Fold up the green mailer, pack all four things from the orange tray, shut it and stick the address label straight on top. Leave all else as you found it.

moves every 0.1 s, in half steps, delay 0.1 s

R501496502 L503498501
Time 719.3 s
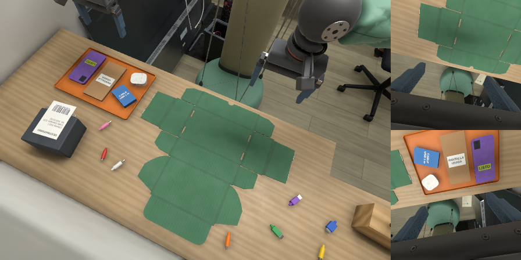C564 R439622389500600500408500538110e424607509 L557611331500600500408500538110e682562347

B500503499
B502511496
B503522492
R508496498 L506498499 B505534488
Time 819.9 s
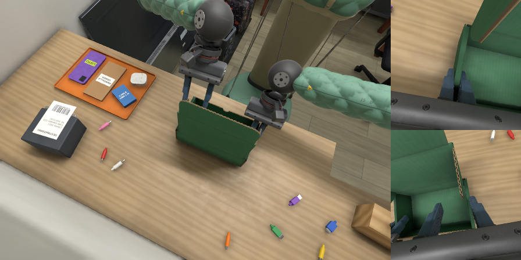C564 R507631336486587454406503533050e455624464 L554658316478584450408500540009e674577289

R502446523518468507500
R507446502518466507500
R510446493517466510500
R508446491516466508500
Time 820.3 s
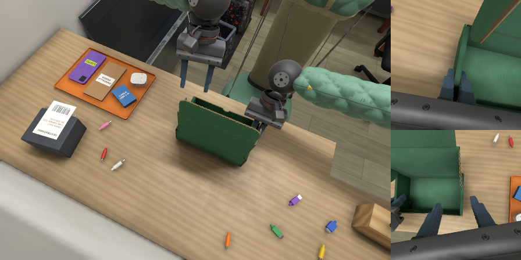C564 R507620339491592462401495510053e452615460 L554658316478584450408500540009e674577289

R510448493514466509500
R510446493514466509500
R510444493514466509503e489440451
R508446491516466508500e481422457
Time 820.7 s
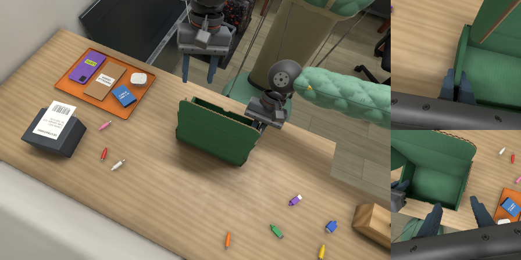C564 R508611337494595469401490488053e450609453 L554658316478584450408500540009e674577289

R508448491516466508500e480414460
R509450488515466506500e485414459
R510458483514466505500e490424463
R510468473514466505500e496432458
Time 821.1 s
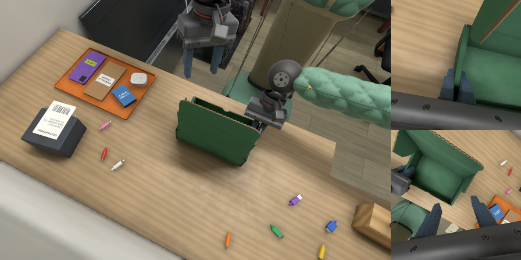C564 R510602335495597478408487463056e446592446 L554658316478584450408500540009e674577289

R511480464514466502500e507454450
R511490457514466499500e517476442
R513494453515464496500e519476441
R514496452515464496500e517462442
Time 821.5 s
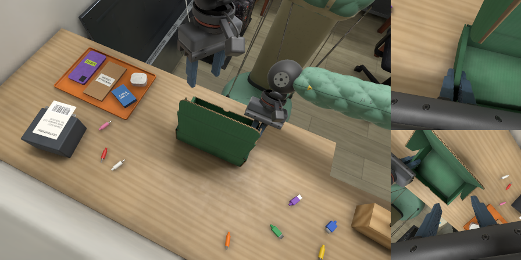C564 R512598326500599489422493438056e447579434 L554658316478584450409500540009e674577289

R511494454513466498500e520464443
R511494454513466498500e523464440
R511496454513466498500e523458443
R511496454513466498500e527462440
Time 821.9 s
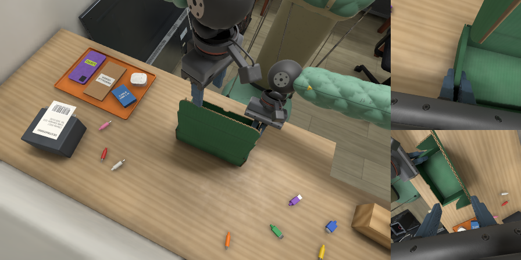C564 R514598316503600499440502420056e451570423 L554658316478584450408500540009e674577289

R511496454513466498500e532464436
R512496456513468498500e531462442
R507494472507480500500e521472462
hold
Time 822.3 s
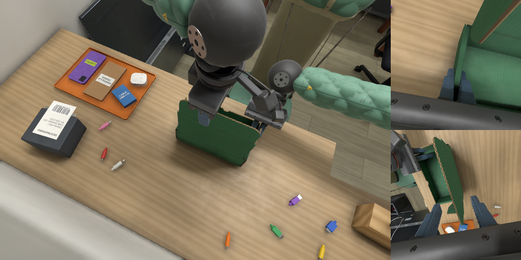C564 R515598307504600509458510410056e456562414 L554658316478584450409500540009e674577289

hold
hold
R501498502
hold
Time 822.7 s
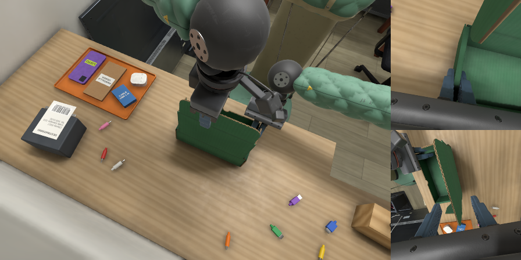C564 R515598307504600509458509410056e456562414 L554658316478584450409500540009e674577289

R505514504496498501488
R510542513489496506500
R510556517488496507466
R506544511
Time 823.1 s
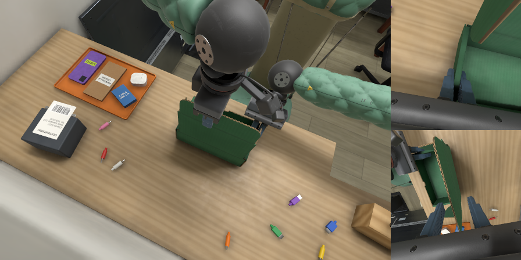C564 R517605309501600503460503408023e454566416 L554658316478584450409499541009e674577289

R502524503
R501510502
hold
R502498503500500500484
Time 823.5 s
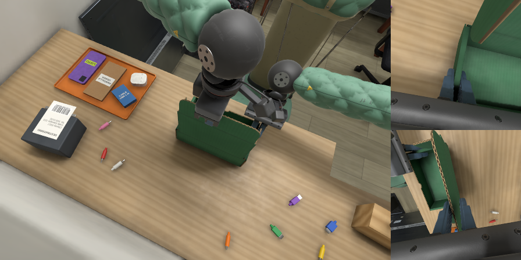C564 R516609309501600502460502408016e454568417 L554658316478584450409500541009e674577289

hold
R501496502497500500500
R500496497494498502500
R497498490486498505500
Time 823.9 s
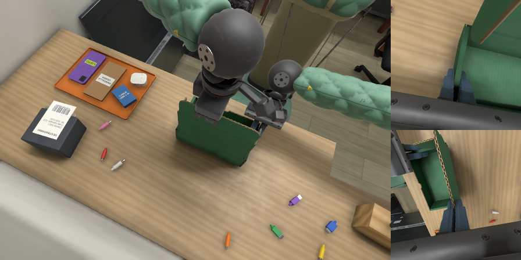C564 R516609309500600501460501408002e454568417 L554658316478584450408500540009e674577289

R492502476479500508500
R484508462471500512500e500508503
R479518451465500513500e500510503
R477530445462500516500
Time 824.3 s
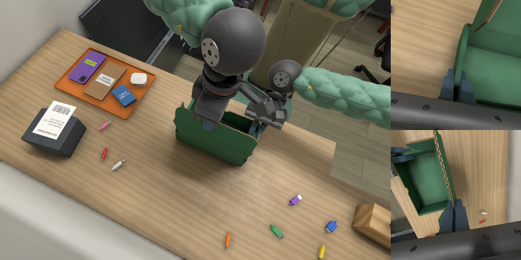C564 R513610302493598483461482410002e453568419 L554658316478584450408500540009e674577289

R478544447462500516500
R480558450462500516500
R483570458465500516500
R487576465465500516500
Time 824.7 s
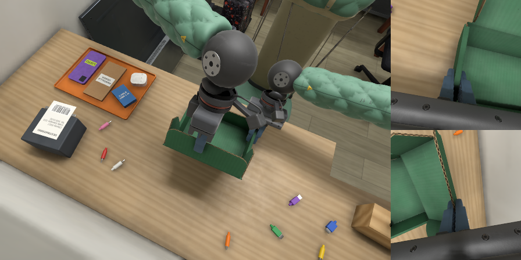C564 R509618292483590461464457417002e452572421 L554658316478584450408500540009e674577289

R488584474465500516500
R491586482465500516500
R497580492464500515500
R501570502464500515500e506568525
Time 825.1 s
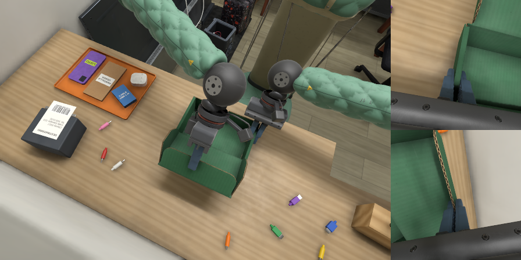C564 R507635287474576440470434431002e452584425 L554658316478584450408500540009e674577289

R503560508466500515500e508564524
R504550509468500514500e510562523
R506532508468500514500
R506510508470498513500
